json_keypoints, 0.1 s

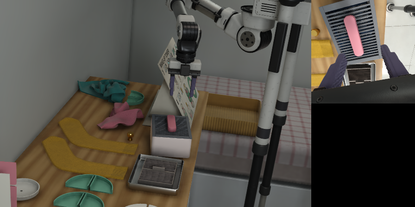R 405 276 214, 0 1 -100, -90 -44 0, 60. Base. Camera -194 1901 870, 36 -85 -38, -90 -42 8
{"arm": {"points": [404.8, 274.2, 334.3, 440.8, 293.1, 214.4, 368.6, 258.0, 214.1]}, "base": [0.0, 0.0, 0.000]}

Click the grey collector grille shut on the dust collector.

{"done": true}
